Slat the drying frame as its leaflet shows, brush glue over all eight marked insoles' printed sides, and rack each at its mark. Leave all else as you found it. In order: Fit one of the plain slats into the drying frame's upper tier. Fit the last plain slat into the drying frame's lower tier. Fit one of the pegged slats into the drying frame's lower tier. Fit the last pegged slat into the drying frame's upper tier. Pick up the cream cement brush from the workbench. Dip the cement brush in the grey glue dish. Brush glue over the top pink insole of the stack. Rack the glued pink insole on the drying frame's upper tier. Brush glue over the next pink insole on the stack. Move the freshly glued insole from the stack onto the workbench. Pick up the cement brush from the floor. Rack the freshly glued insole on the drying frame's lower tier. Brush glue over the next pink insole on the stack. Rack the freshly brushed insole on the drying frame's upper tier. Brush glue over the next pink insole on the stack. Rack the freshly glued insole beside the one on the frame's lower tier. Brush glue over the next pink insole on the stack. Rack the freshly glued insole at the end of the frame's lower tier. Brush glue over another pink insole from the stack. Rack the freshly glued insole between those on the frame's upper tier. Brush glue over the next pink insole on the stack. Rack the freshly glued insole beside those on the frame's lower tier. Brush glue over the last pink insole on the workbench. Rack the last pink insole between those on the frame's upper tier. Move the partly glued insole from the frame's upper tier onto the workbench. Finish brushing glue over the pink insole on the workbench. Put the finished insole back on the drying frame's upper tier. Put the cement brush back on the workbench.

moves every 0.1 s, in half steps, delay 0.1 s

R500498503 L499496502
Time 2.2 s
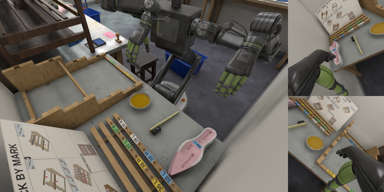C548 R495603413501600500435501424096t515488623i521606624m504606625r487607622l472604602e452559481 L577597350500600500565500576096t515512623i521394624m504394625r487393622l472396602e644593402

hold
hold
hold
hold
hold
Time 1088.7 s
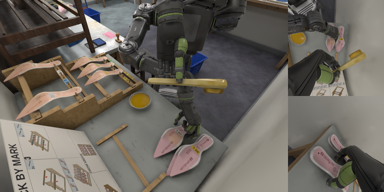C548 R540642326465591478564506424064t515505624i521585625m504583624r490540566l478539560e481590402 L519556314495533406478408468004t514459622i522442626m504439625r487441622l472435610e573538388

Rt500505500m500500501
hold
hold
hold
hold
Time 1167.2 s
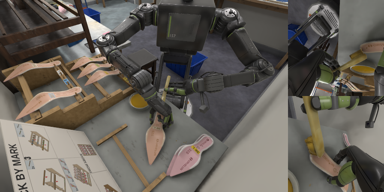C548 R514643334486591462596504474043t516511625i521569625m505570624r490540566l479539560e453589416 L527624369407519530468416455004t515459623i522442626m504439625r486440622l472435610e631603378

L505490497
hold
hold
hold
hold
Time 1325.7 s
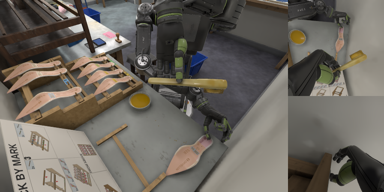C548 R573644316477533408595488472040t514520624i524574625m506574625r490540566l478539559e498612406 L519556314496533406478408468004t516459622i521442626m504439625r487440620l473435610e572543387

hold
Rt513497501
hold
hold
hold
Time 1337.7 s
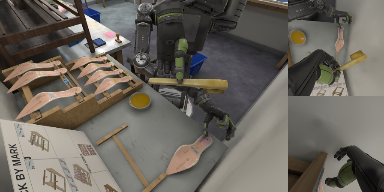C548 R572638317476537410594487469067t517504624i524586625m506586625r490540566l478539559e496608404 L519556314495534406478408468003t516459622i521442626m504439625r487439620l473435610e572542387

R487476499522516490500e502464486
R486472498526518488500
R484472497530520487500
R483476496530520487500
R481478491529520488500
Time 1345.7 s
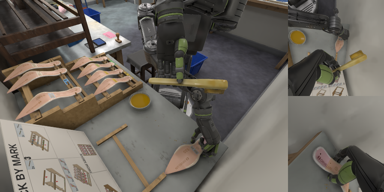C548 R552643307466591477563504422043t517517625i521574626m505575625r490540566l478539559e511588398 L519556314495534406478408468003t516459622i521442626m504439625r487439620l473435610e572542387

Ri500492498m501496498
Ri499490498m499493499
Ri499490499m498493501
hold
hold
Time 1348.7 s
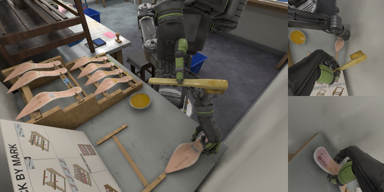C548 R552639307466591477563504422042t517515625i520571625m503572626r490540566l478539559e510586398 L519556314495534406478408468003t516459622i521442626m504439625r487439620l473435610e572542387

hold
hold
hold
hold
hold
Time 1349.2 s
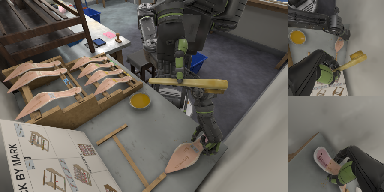C548 R552639307466591477563504422042t517515625i520571625m503572626r490540566l478539559e510586398 L519556314495534406478408468003t516459622i521442626m504439625r487439620l473435610e572542387

hold
hold
hold
hold
hold
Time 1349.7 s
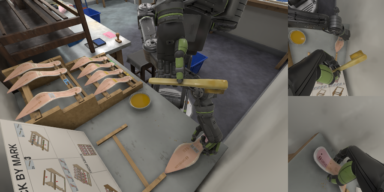C548 R552639307466591477563504422042t517515625i520571625m503572626r490540566l478539559e510586398 L519556314495534406478408468003t516459622i521442626m504439625r487439620l473435610e572542387

hold
R500506503
R500516503
R499518504
R500512503499500502500
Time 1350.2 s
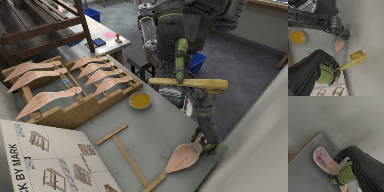C548 R552642307466591477563504422042t517515625i520571625m503572626r490540566l478539559e511588398 L519556314495534406478408468003t516459622i521442626m504439625r487439620l473435610e572542387

hold
hold
R499498504
hold
hold
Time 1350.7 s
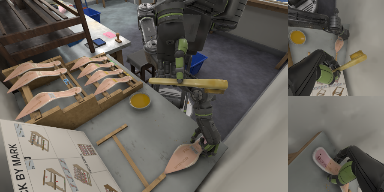C548 R552643307465591477563504422042t517515625i520571625m503572626r490540566l478539559e511588399 L519556314495534406478408468003t516459622i521442626m504439625r487439620l473435610e572542387

hold
hold
hold
hold
hold
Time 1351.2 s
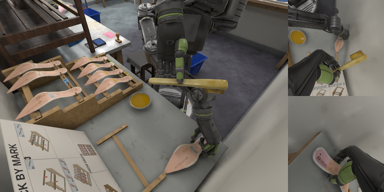C548 R552643307465591477563504422042t517515625i520571625m503572626r490540566l478539559e511588398 L519556314495534406478408468003t516459622i521442626m504439625r487439620l473435610e572542387

Rt500511499i501500500m501499499
Rt500517497m502499498
Rt500523496i502500500m503498498
Rt500527494i501496500m502495498
Rt500528493i500491499m501489497
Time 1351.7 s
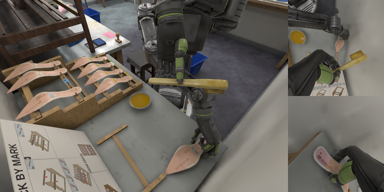C548 R552643307465591477563504422041t517521625i522577626m506577626r490540566l478539559e511588399 L519556314495534406478408468003t516459622i521442626m504439625r487439620l473435610e572542387

Rt500527492i499488498m499488497
hold
hold
Rt496501500
hold
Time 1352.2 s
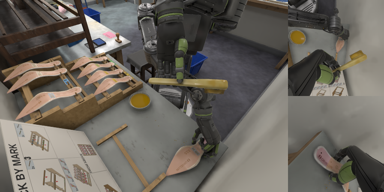C548 R552643307465591477563504422041t516521625i522576626m505577626r490540566l478539559e511588399 L519556314495534406478408468003t516459622i521442626m504439625r487439620l473435610e572542387

Rt496502500
Rt498511499
Rt500519497i500494499m500492498
Rt501525495
R500494503t502528494
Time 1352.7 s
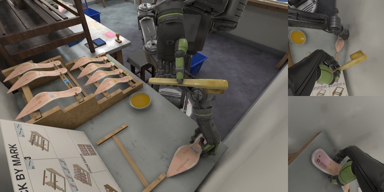C548 R552643307465591477563504422041t514515625i522571625m505572625r490540566l478539559e511588399 L519556314495534406478408468003t516459622i521442626m504439625r487439620l473435610e572542387

R500488503
R500482503t499509499
R499478504t500513498
R499480504t501518497
Rt502525495
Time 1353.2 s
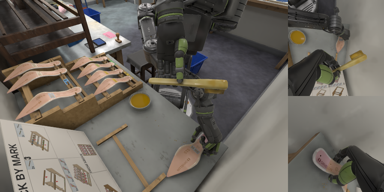C548 R552639307465591477563504422041t514516625i522571625m505573625r490540566l478539559e510587398 L519556314495534406478408468003t516459622i521442626m504439625r487439620l473435610e572542387

Rt503530493
Rt503532491
R500496503
hold
hold
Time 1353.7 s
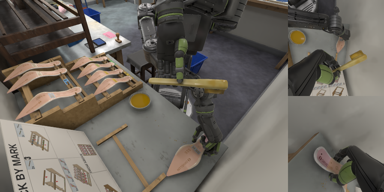C548 R552639307465591477563504422040t515521624i522575626m505577626r490540566l478539559e510587398 L519556314495534406478408468003t516459622i521442626m504439625r487439620l473435610e572542387

hold
hold
hold
hold
hold
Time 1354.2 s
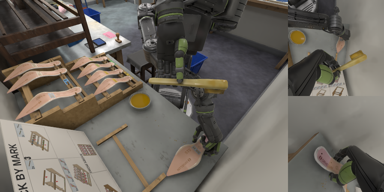C548 R552639307465591477563504422040t515521624i522576626m505577626r490540566l478539559e510586398 L519556314495534406478408468003t516459622i521442626m504439625r487439620l473435610e572542387

hold
hold
hold
hold
hold
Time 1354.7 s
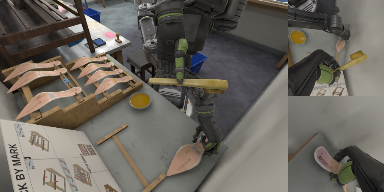C548 R552639307465591477563504422040t515521624i522576626m505577626r490540566l478539559e510587398 L519556314495534406478408468003t516459622i521442626m504439625r487439620l473435610e572542387

hold
hold
hold
hold
hold
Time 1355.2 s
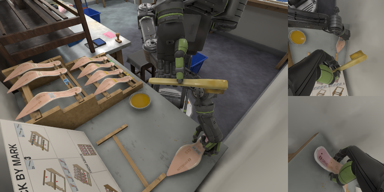C548 R552639307465591477563504422040t515521624i522576626m505577626r490540566l478539559e510587398 L519556314495534406478408468003t516459622i521442626m504439625r487439620l473435610e572542387

hold
hold
hold
hold
hold
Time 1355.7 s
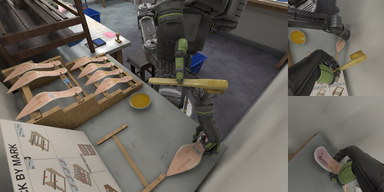C548 R552639307465591477563504422040t515521624i522576626m505577626r490540566l478539559e510587398 L519556314495534406478408468003t516459622i521442626m504439625r487439620l473435610e572542387

hold
hold
hold
hold
hold
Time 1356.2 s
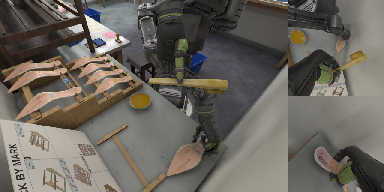C548 R552639307465591477563504422040t515521624i522576626m505577626r490540566l478539559e510587398 L519556314495534406478408468003t516459622i521442626m504439625r487439620l473435610e572542387

hold
hold
hold
hold
hold
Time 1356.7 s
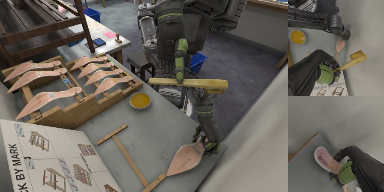C548 R552639307465591477563504422040t515521624i522576626m505577626r490540566l478539559e510587398 L519556314495534406478408468003t516459622i521442626m504439625r487439620l473435610e572542387

hold
hold
hold
hold
hold
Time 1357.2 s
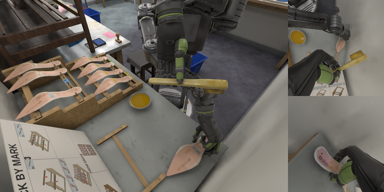C548 R552639307465591477563504422040t515521624i522576626m505577626r490540566l478539559e510587398 L519556314495534406478408468003t516459622i521442626m504439625r487439620l473435610e572542387

hold
hold
hold
hold
hold
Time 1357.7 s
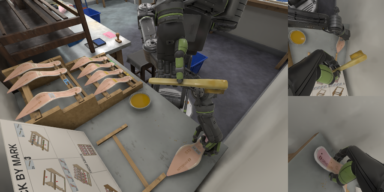C548 R552639307465591477563504422040t515521624i522576626m505577626r490540566l478539559e510587398 L519556314495534406478408468003t516459622i521442626m504439625r487439620l473435610e572542387

hold
hold
hold
hold
R488480511498496499500
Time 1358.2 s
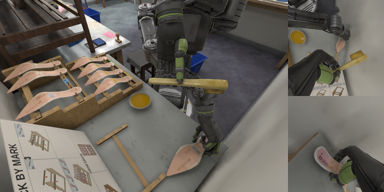C548 R552639307465591477563504422040t515521624i522576626m505577626r490540566l478539559e510587398 L519556314495534406478408468003t516459622i521442626m504439625r487439620l473435610e572542387

R475464523498488499500e429488496 L502498504
R450468539496478499500e388494503 L501502511502504501500
R433482553496468499500 L503508518506512502500
R425490559494466498500 L506516527513520506500e552500474
R426494560494464498500 L508524536518526507500e563500473
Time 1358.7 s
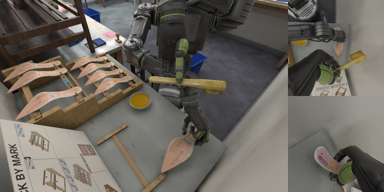C548 R538633316473590466578500438040t515521624i522576626m505577626r490540566l478539559e480587401 L519559317487538409478409465003t516459622i521442626m504439625r487439620l473435610e580542383

R426500560496464499500 L511526542519528509500e566506473
R426504557497464497500 L513528543522530508500
R424512556495464496500 L513528540522530508500
R427518553494466498500 L511530539522530508500
R442528542496474499500 L510530540522532508500
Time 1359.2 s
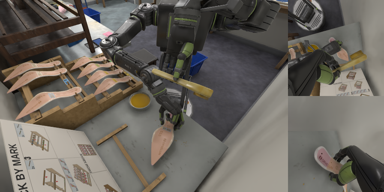C548 R519635331488589455594496467040t515521624i522576626m505577626r490540566l478539559e454592416 L521568328460552425473415455003t516459622i521442626m504439625r487439620l473435610e597546376

R462536528498482499500 L510528540521532510500
R484534515 L511530539521530510500
R496524505500498500500e499508504 L512534537521530510500
R500512503 L512534537519532511500
L513534540518532513500
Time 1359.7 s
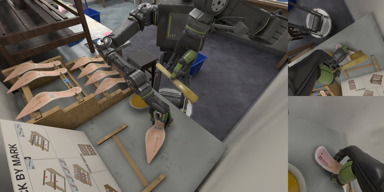C548 R514643335493588454597494475040t515521624i522576626m505577626r490540566l478539559e450595421 L522578340436559451467421448003t516459622i521442626m504439625r487440620l473435610e608556372

L513536540517532514500
R502498501 L513540540515530516500
L514542542515530516500
L515542540512530516500
L517546541510530519500
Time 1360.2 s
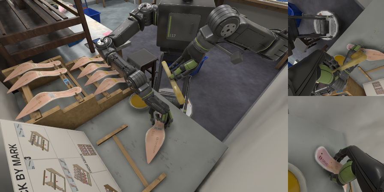C548 R514643335493588454597495475040t515521624i522576626m505577626r490540566l478539559e450596421 L525589352418553481463423448003t516459622i521442626m504439625r487440620l473435610e619570370

L517548541510530522500
L517550541510530522500
L517548541509528524500
L517550541507528525500
L518552540506528524500
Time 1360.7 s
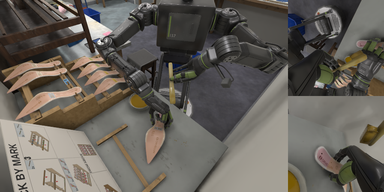C548 R514643335493588454597495475040t515521624i522576626m505577626r490540566l478539559e450596421 L529603364406534509466420451003t516459622i521442626m504439625r487440620l473435610e631588374

L517556539506526524500
L512558535506526524500
L504554517504518517500
L495548496
L495528493
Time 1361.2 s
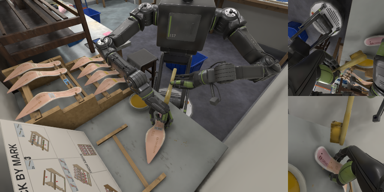C548 R514643335493589454597495475040t515521624i522576626m505577626r490540566l478539559e450596421 L531617370406517528471416454003t516459622i521442626m504439625r487440620l473435610e635601379

L498510499
hold
L500498503
hold
hold
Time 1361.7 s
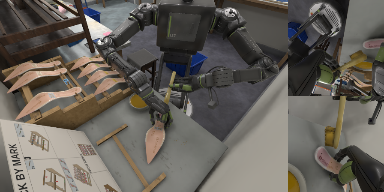C548 R514643335493588454597495475040t515521624i522576626m505577626r490540566l478539559e450596421 L530619370406518528471416454003t516459622i521442626m504439625r487440620l473435610e635602379

L499496502
hold
hold
hold
hold
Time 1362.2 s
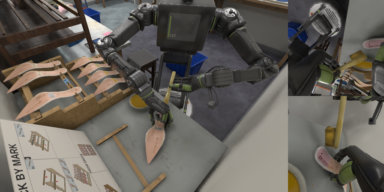C548 R514643335493588454597495475040t515521624i522576626m505577626r490540566l478539559e450596421 L530619370406518528470416454003t516459622i521442626m504439625r487440620l473435610e635602379

hold
hold
hold
hold
hold
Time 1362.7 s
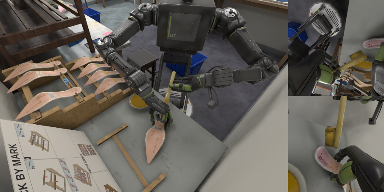C548 R514643335493588454597495475040t515521624i522576626m505577626r490540566l478539559e450596421 L530619370406518528470416454003t516459622i521442626m504439625r487440620l473435610e635602379

hold
hold
R500498503 L496506486
R500500503 L491514468501502498500
L482520450
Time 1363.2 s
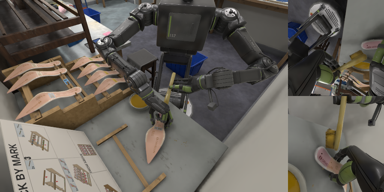C548 R514643335493588454597495475040t515521624i522576626m505577626r490540566l478539559e450596421 L529620366406518528470417453003t516459622i521442626m504439625r487440620l473435610e632602378

L479522439501500498500
L482516447
L489510464
L498514490
L504522517
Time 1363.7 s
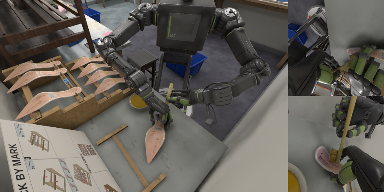C548 R514643335493588454597495475040t515521624i522576626m505577626r490540566l478539559e450596421 L526625355406519529469417453003t516459622i521442626m504439625r487439620l473435610e623602376

L513518540
L519510554
L521502558m500501500
L518498553m500501501
L505496518
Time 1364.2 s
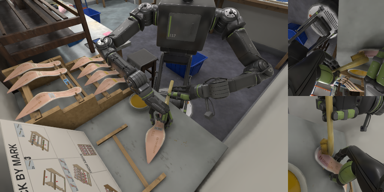C548 R514643335493588454597495475040t515521624i522576626m505577626r490540566l478539559e450596421 L530628368406519528469417453003t515459622i521443625m504439626r487437621l473435610e633605380

L493494478m500502500
L479482439
L472476423
L483492456
L500514503m500499499
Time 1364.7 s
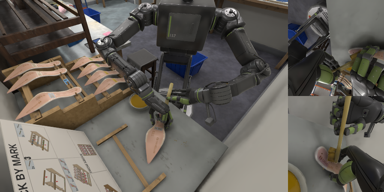C548 R514643335493589454597495475040t515521624i522576626m505578626r490540566l478539559e450596421 L526626355406519529469418453003t516459622i521442626m504440626r487439620l473435610e623602376

L514518539m500499498
L521510555m500498498
L521502558m501500498
L516498551m501501500r501506498
L505496518m500501501
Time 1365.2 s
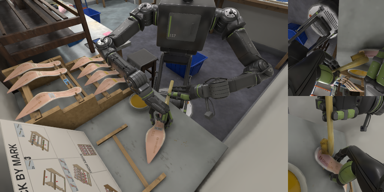C548 R514643335493588454597495475040t515522624i522576626m505578626r490540566l478539559e450596421 L530628368406519528469417453004t515459622i521443625m505438624r487437621l473435610e633606380

L493492478
L479482439
L472476423
L483492456
L498514499
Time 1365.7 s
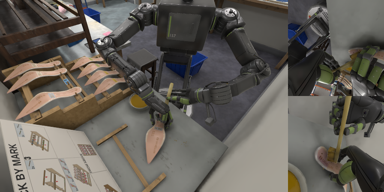C548 R514643335493589454597495475040t515522624i522576626m505578626r490540566l478539559e450596421 L526626355406519529469418453003t516459622i521442626m504439625r488440620l473435610e623602376

L507516514
L505506507
Lm500501501
Ll500501499
Lm500501500
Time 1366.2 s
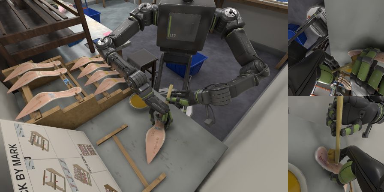C548 R514643335493589454597495475040t514522624i522576626m505578626r490540566l478539559e450596421 L526628357406519529469417453003t515459622i521443625m504439626r488438621l473435609e625604377

L503500508
L511502530
L518502553
L520500560
L516496546
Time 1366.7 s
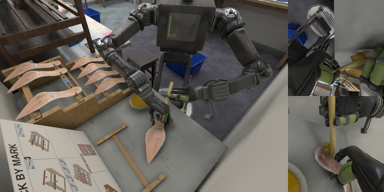C548 R514643335493588454597495475040t514522624i522576626m505578626r490540566l478539559e450596421 L529628366406519528469417453003t515459622i521443625m504439626r488438621l473436609e631605379

L502496510
L489492470
L477480432
L474478427
L486496467
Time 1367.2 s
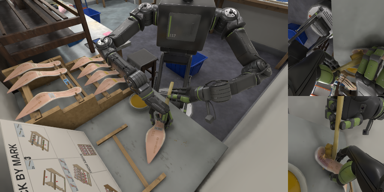C548 R514643335493589454597495475040t514522624i522576626m505578626r490540566l478539559e450596421 L526626356406519529469418453003t516459622i521442626m504439625r488440620l473436609e624602376

L502514513r500503499
L516516543
L521510558
L521502558r501506498
L514498544
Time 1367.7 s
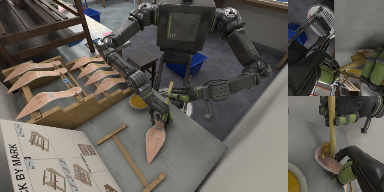C548 R514643335493588454597495475040t514522624i522576626m505578626r490540566l478539559e450596421 L529628366406519528469417453003t515459622i521443625m504439625r488437621l473436609e631606379

L502496510
L489490470
L477478432
L475478428
L488498465
